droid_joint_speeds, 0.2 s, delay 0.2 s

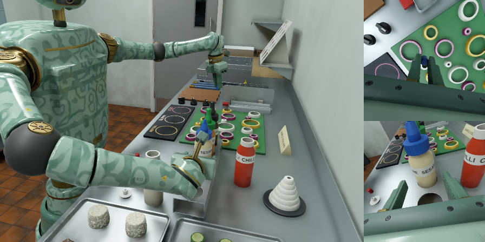R joints 82 42 -99 75 -28 60 -119, 539 -95 985, 0 95 -30, 100 0 -1, 72. L joints 71 67 -51 85 111 -121 -81, 510 509 1038, 14 14 -98, 71 -71 0, 15. Torso joints 342. Base. Camera 648 -761 1387, -22 89 -39, 97 25 2

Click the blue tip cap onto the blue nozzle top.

[0.00, 0.00, 0.00, 0.00, 0.00, 0.00, 0.00, 0.34, 0.36, -0.30, -0.32, 0.34, 0.36, -0.37, 0.91, 0.94, 0.000, 0.000, 0.000, 0.00]
